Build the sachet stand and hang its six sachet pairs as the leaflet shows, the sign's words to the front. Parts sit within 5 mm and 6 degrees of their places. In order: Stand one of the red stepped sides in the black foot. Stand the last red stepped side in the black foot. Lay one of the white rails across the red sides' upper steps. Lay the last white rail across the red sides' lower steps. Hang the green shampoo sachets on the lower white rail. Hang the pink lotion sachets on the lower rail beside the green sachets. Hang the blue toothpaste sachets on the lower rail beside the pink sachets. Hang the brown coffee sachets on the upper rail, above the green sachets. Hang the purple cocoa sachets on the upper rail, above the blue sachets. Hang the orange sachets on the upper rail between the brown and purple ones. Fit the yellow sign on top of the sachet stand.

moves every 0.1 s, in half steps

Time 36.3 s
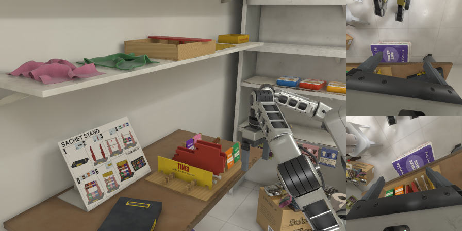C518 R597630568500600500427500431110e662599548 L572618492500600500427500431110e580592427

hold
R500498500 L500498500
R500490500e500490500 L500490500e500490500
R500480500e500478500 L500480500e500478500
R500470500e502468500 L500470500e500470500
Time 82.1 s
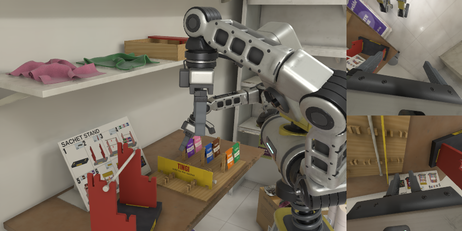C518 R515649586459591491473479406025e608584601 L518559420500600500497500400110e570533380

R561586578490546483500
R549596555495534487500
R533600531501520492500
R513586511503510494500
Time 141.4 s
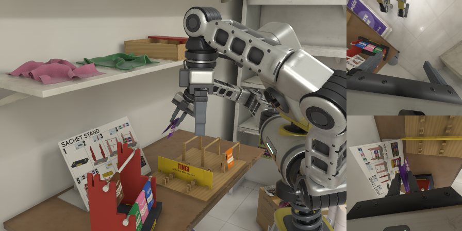C518 R503616581453588511581548467020e591593603 L518559421500600500497500400110e570533380

R453472383500490502500e401480486
R453472383502490502500e398474478
R455474383502490502500
R453474381502490502500
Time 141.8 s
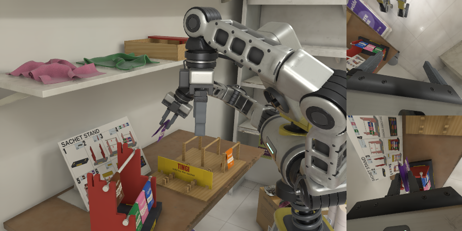C518 R493609556452587509583549473020e568588598 L518559421500600500497500400110e570533380

R453476383502490500500
R451480383502492498500
R449486385502492498500
R451496399504494498500
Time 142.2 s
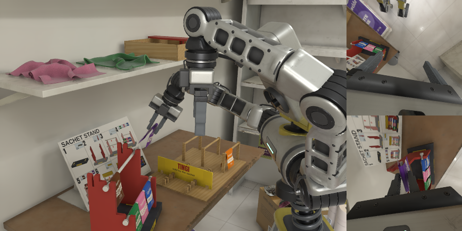C518 R484605533452587508585549479020e545582583 L518559421500600500497500400110e570533380

R455508423504496498500e442484436
R460522454502498496500
R467534483
R478534498500500498500
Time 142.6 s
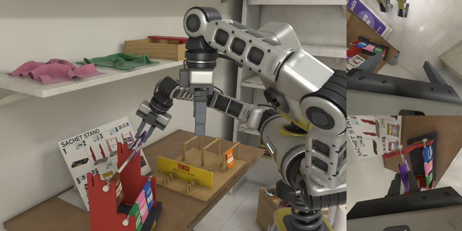C518 R474609518454588509586547482020e535581573 L518559420500600500497500400110e570533380

R490516503
hold
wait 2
R500500500
hold
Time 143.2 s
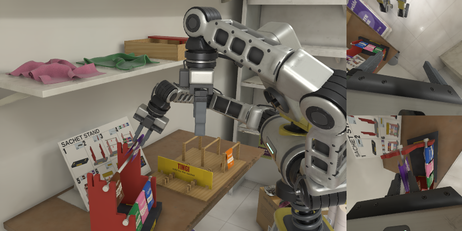C518 R473612519455589509587546482020e535582572 L518559421500600500497500400110e570533380

R500504500
R498510500498500502500
R490522503
R482536504
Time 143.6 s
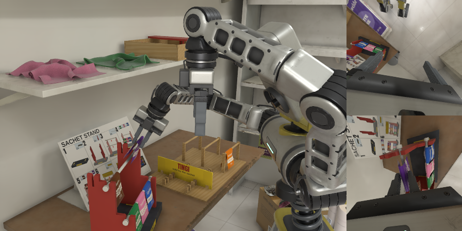C518 R472614519454588509586547482020e535584573 L518559421500600500497500400110e570533380

R478544504
R475546506
R475546506
R475546506
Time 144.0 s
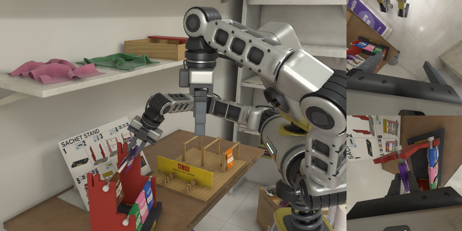C518 R467623520454588509586547482020e534589572 L518559420500600500497500400110e570533380

R478542504
R482534502
R490518501
hold
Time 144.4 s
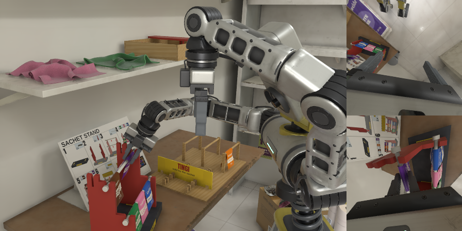C518 R463630520453588509586547482021e533592571 L518559420500600500497500400110e570533380

hold
R498512504500500498506
R500500500500500500500
hold
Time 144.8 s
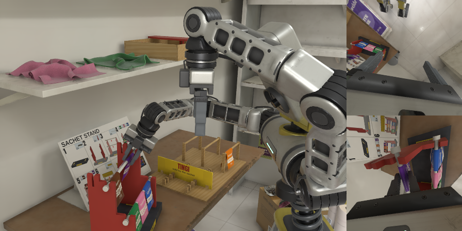C518 R463631521454588509586547482022e533592572 L518559420500600500497500400110e570533380

hold
hold
R500498500500500500510
hold
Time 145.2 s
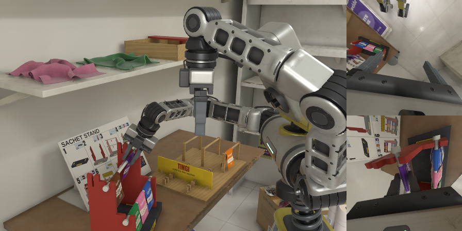C518 R463631520454588509586547482032e533592572 L518559421500600500497500400110e570533380

hold
hold
hold
R500500500500500500492
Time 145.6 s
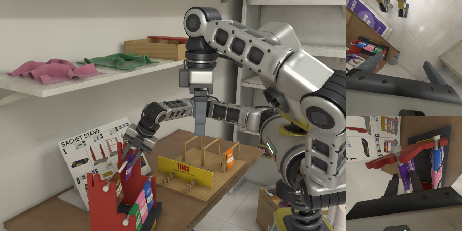C518 R463631520454588509586547482032e533592572 L518559421500600500497500400110e570533380

hold
hold
hold
hold
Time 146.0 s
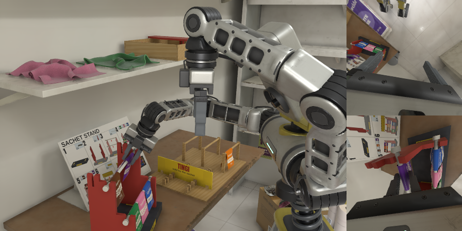C518 R463631520454588509586547482024e533592572 L518559421500600500497500400110e570533380

hold
hold
hold
hold
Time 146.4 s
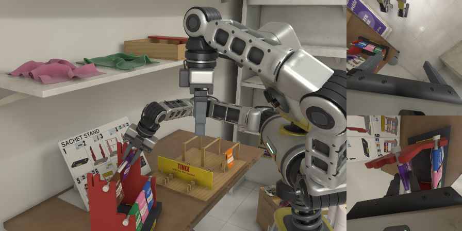C518 R463631520454588509586547482024e533592572 L518559421500600500497500400110e570533380

hold
R498500500500500500529
hold
hold
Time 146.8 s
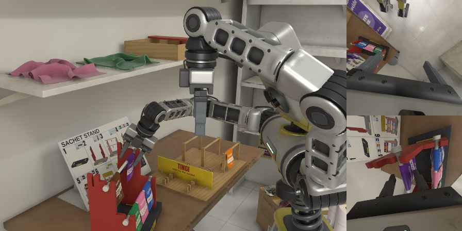C518 R463631520454588509586547482048e533592571 L518559421500600500497500400110e570533380

hold
R504496500
R514480497
R524462498
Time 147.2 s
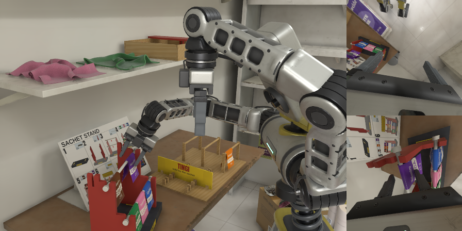C518 R464629520454588509586547482053e533591572 L518559421500600500497500400110e570533380

R530456505496502498500
R539460516490504497500
R558472542482508494500
R574482565477510492500
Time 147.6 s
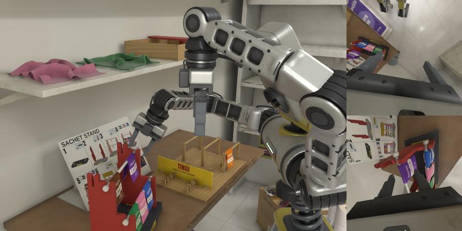C518 R471621523455589505587545478053e539589579 L518559420500600500497500400110e570533380

R581496582475510490500
R582510590475510488500
R581522594477510488500
R579530596481508490500
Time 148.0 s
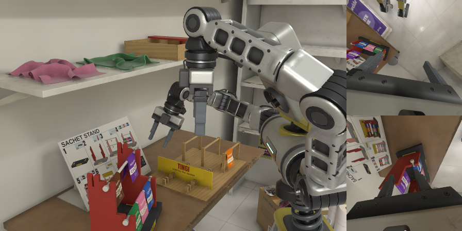C518 R491622544463592490587531462053e562593596 L518559421500600500497500400110e570533380

R577536594485506491500
R578538592487506491500
R576540592487506493500
R576542592489506493500
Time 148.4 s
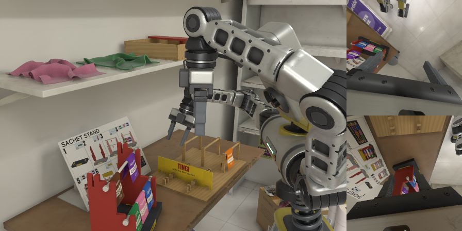C518 R508630564468593481587521455053e591594603 L518559421500600500497500400110e570533380

R578542592491506493500e609492496
R580542590493504493500
R580542588493502493500
R582544588493504493500
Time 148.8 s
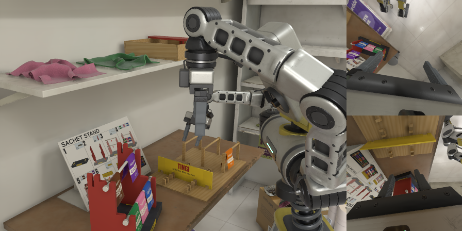C518 R525639584471593475586513451053e613592600 L518559421500600500497500400110e570533380

R584542586494504495500
R587540583494502495500e556498477
R589538581495502493500e548504478
R591536581495502493500
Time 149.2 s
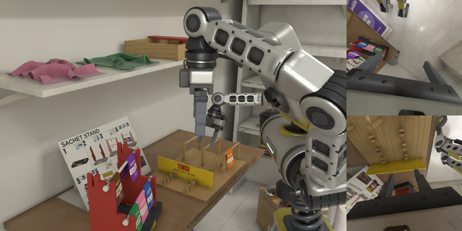C518 R542647600473592471585509448053e627591595 L518559420500600500497500400110e570533380

R593534579494502495500
R595532575494502495500
R594528571497502494500
R586524565496502496500
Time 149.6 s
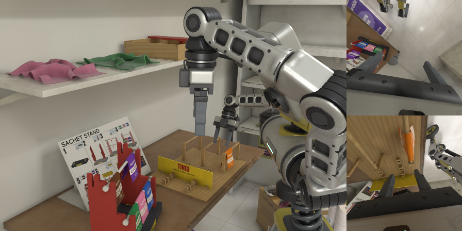C518 R565655619476592467584503446053e632591592 L518559421500600500497500400110e570533380

R568520547496502496500
R545516528
R521508512
hold
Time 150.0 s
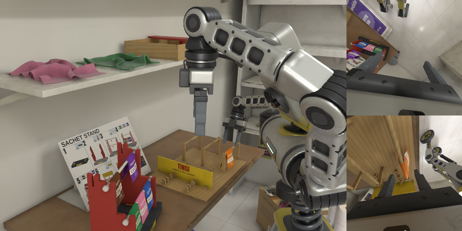C518 R575658627478591466584500445053e633592591 L518559421500600500497500400110e570533380

hold
hold
R493524491500500500492
R488548483
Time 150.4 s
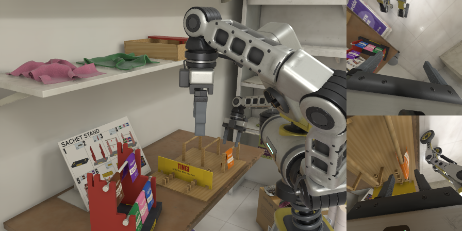C518 R575660626478591466584500446051e633592592 L518559420500600500497500400110e570533380

R486554481
R488546483
R493526489
hold
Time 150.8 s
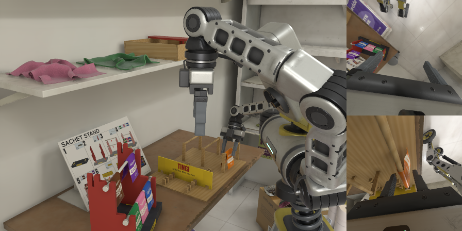C518 R573670622478591466584500446045e632594592 L518559421500600500497500400110e570533380

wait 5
R500500502
hold
R500500500
hold
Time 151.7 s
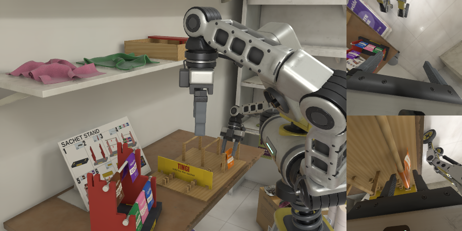C518 R573670623478591466584500446045e632594592 L518559421500600500497500400110e570533380

R500500500500500500473
hold
hold
hold
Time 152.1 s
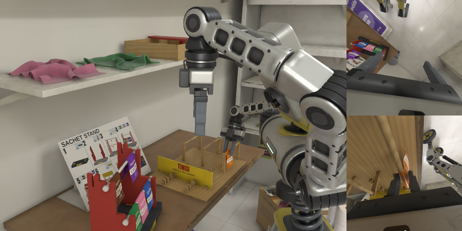C518 R573670623478591466584500445023e632594592 L518559420500600500497500400110e570533380

R500496500
R500472500
R500444500500500500494
R502422498
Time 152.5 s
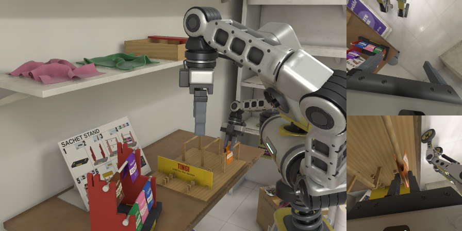C518 R573662623478592466584500446021e633592592 L518559421500600500497500400110e570533380

R500410498
R492404497
R481404490
R456410476e487488507
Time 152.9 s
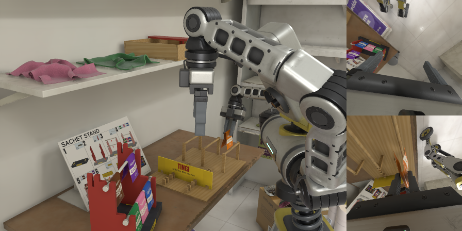C518 R570640621478592466584500445020e635587590 L518559421500600500497500400110e570533380

R431416461e477492514
R417426448502498500500e468496519
R412436437502494502500
R413442427502492504500
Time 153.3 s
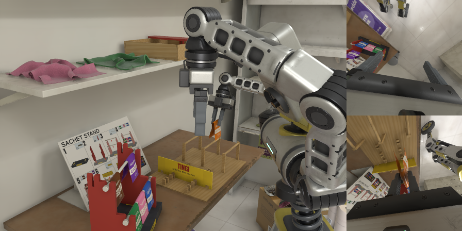C518 R554626611479592467585501447020e628586594 L518559421500600500497500400110e570533380

R417444422501490506500
R422448414501488508500
R424450408501486508500
R429454405501486508500
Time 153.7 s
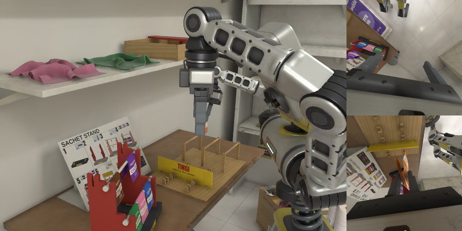C518 R537614592477592467589506455020e617587599 L518559421500600500497500400110e570533380

R431458403503486508500
R431462399503486508500
R431466397501488506500
R431472397501488506500
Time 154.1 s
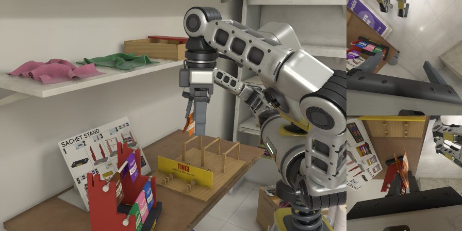C518 R522606570476591467593512465020e596591603 L518559421500600500497500400110e570533380

R430476397501488506500e378520490
R428482395501488508500e377510480
R426488394499490506500e380506468 Le500498496
R426494396500492504500e383504459
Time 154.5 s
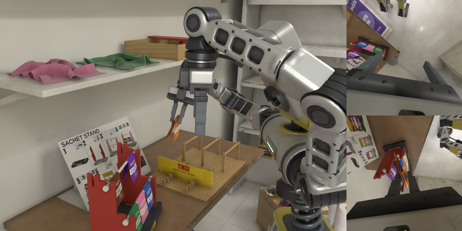C518 R504602544475590465595516474020e568594598 L518559421500600500497500400110e570533380

R421498400501492506500e390502449
R419502400499494506500e399498442
R419508402500494504500e408496435
R417512406e416496430 Le500500498
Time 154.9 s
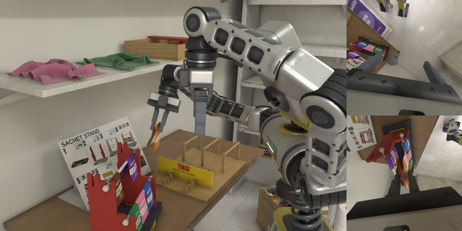C518 R486603522474590465596519479020e546594585 L518559421500600500497500400110e570533380

R414518407500496504500e425496423
R414520411
R419522422
R435522442
